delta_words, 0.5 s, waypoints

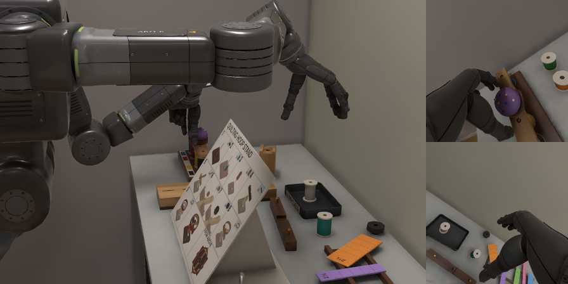R 208 369 1209, 0 100 0, 98 0 20, 96, tips 15 -12 123, 21 106 124, 4 106 125, -13 107 122, -28 104 102. L -64 538 1557, 0 100 0, 24 0 -97, 82, tips 15 8 122, 24 -89 126, 7 -89 125, -10 -40 66, -21 -39 60. Base. Camera 638, 0 34 94, 100 0 0

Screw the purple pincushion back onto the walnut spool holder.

R right 2 down 2 near 1 tipaway 0 L right 20 near 7 tipaway 0 close 13t500487502i500500500l499500500 B500500500
